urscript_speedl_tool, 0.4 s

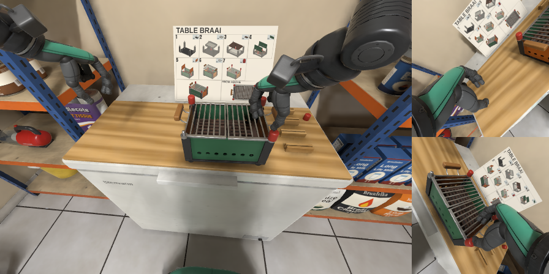R 139 238 290, 8 100 2, -41 1 91, 40, tips 14 19 124, 24 74 125, 6 74 125, -10 41 65, -21 39 59. L -285 207 363, 0 100 -1, -35 -1 -94, 36, tips 15 -21 125, 24 -72 125, 6 -73 126, -10 -40 66, -22 -39 60. Base. Head 5 36. Camera 401, -1 72 70, 100 2 0

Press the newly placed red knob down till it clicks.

speedl(in_tool([0.000, 0.000, 0.008, 0.00, 0.00, 0.00]), a=5) # right
rq_move(148) # right
set_thumb([0.002, 0.001, 0.002]) # right
set_index([0.000, 0.000, 0.000]) # right
set_middle([0.000, 0.000, 0.000]) # right
set_ring([0.000, -0.003, 0.002]) # right
set_little([0.000, 0.000, 0.000]) # right
speedl(in_tool([0.000, 0.000, 0.000, 0.00, 0.00, 0.00]), a=5) # left
rq_move(159) # left
set_thumb([0.000, 0.000, 0.000]) # left
set_index([0.000, 0.000, 0.000]) # left
set_middle([0.000, 0.000, 0.000]) # left
set_ring([0.000, 0.000, 0.000]) # left
set_little([0.000, 0.000, 0.000]) # left
set_base([0.000, 0.000, 0.000])
set_head([0.00, 0.00])
